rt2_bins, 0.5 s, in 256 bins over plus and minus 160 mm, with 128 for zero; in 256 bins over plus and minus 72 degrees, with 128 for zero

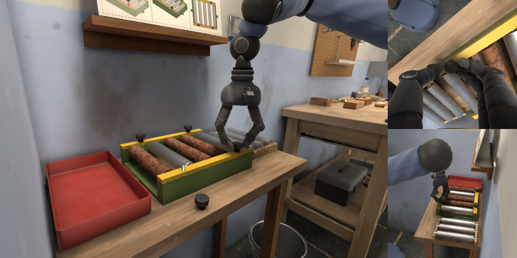R 583 -76 100, 0 0 -100, 85 53 0, 28, tips 0 -27 177, 15 23 178, -15 23 178. Base. Camera 391 475 298, 51 -82 -27, -84 -54 2

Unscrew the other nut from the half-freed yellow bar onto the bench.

0 128 128 128 128 128 127 248 128 144 119 128 119 122 128 117 121 128 128 128
